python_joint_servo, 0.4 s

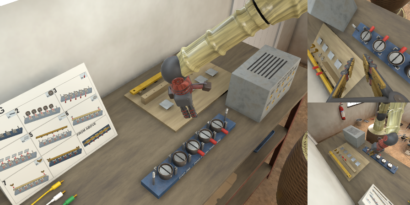R joints -46 26 14 94 -26 62 12, 485 319 959, 13 -42 -90, -74 56 -37, 30. Torso joints 190. Base. Camera -99 910 1740, 60 -44 -67, -59 -81 0
arm.servo_j([-0.804, 0.447, 0.246, 1.646, -0.453, 1.076, 0.202])
arm.gripper.move(0.030)
torso.move(0.190)
base.move(0.000, 0.000, 0.000)

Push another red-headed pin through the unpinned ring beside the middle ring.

arm.servo_j([-0.772, 0.647, 0.191, 1.449, -0.656, 1.325, -0.153])
